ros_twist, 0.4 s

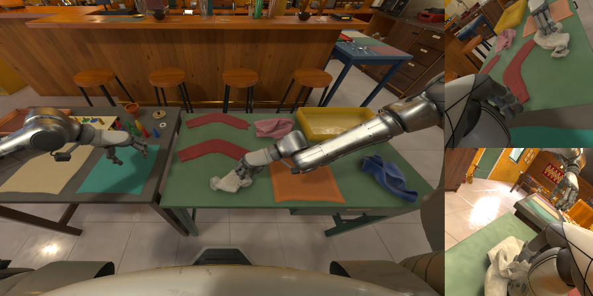R 441 -93 844, -3 26 -96, -10 96 26, 5, tips 17 43 134, 25 63 134, 6 65 135, -11 60 131. L 461 343 940, 0 0 -100, -50 87 0, 69, tips 12 -8 134, 25 -94 135, 7 -93 135, -11 -94 131. Base. Head 0 50. Camera 130 2 1398, 64 0 -77, 0 -100 0

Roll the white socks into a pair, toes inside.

right_twist: {linear: {x: 0.000, y: -0.002, z: -0.004}, angular: {x: 0.00, y: 0.00, z: 0.00}}
right_gripper: {position: 0.000}
right_thumb: {thumb_x: 0.000, thumb_y: 0.000, thumb_z: 0.000}
right_index: {index_x: 0.000, index_y: 0.000, index_z: 0.000}
right_middle: {middle_x: 0.000, middle_y: 0.000, middle_z: 0.000}
right_ring: {ring_x: 0.000, ring_y: 0.000, ring_z: 0.000}
left_twist: {linear: {x: 0.000, y: 0.000, z: 0.000}, angular: {x: 0.00, y: 0.00, z: 0.00}}
left_gripper: {position: 0.069}
left_thumb: {thumb_x: 0.000, thumb_y: 0.000, thumb_z: 0.000}
left_index: {index_x: 0.000, index_y: 0.000, index_z: 0.000}
left_middle: {middle_x: 0.000, middle_y: 0.000, middle_z: 0.000}
left_ring: {ring_x: 0.000, ring_y: 0.000, ring_z: 0.000}
cmd_vel: {linear: {x: 0.000, y: 0.000}, angular: {z: 0.000}}
head: {pan: 0.00, tilt: 0.00}
